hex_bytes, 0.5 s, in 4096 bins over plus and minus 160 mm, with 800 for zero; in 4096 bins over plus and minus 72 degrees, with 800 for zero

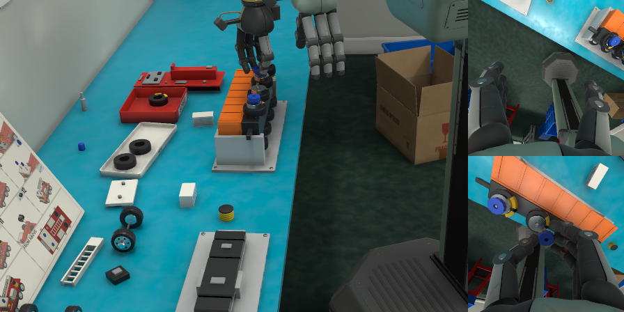R 12 623 1533, 0 100 0, -43 0 90, 23, tips 0 -21 145, 23 14 146, 0 20 147, -23 15 146. L 112 490 1247, 0 100 0, -24 0 97, 126, tips 0 76 145, 23 -74 147, 0 -74 147, -23 -74 147. Base. Camera 808, -3 49 87, 100 7 0

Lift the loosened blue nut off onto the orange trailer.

77C8E98007FB7FDC35F0A80083B7EF8007E37F48008008008007E67F18008047FF800800800000800800800800800800800800800800800800800800800
